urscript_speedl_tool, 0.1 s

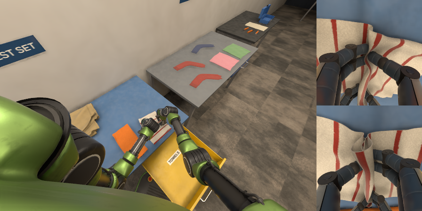R 16 888 453, -8 99 -7, 67 0 -74, 0, tips 0 -9 142, 12 9 144, -12 9 144. L -73 887 386, 7 99 8, -67 -1 74, 0, tips 0 6 140, 12 -8 144, -12 -9 145. Base. Head 20 55. Camera 1713, 0 82 57, 100 0 0

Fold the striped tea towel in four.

speedl(in_tool([0.005, 0.007, -0.002, 0.00, 0.00, 0.00]), a=5) # right
rq_move(255) # right
set_thumb([0.000, 0.000, 0.000]) # right
set_index([0.000, 0.000, 0.000]) # right
set_middle([0.000, 0.000, 0.000]) # right
speedl(in_tool([-0.006, -0.006, 0.000, 0.00, 0.00, 0.00]), a=5) # left
rq_move(255) # left
set_thumb([0.000, 0.000, 0.000]) # left
set_index([0.000, 0.000, 0.000]) # left
set_middle([0.000, 0.000, 0.000]) # left
set_base([-0.078, -0.164, 0.00])
set_head([0.00, 0.00])
